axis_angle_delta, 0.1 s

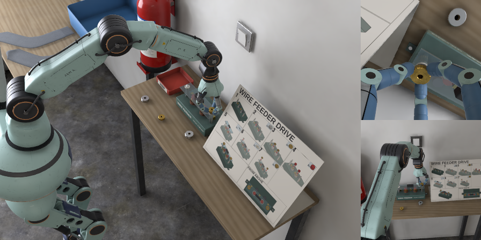R 606 -171 121, 4 -12 -99, -6 99 -12, 20, tips 0 -19 146, 16 8 145, -16 9 146. Base. Camera -75 -1178 1361, 32 60 -73, 88 -47 1

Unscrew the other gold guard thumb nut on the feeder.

position: 0.0 0.0 0.1; rotation: -0.04 0.11 0.99 28.5; gripper: 0.6; thumb: 0.0 1.2 -0.6; index: -1.4 -0.8 -0.7; middle: 1.6 -0.8 -0.8
base: 0.0 0.0 0.0
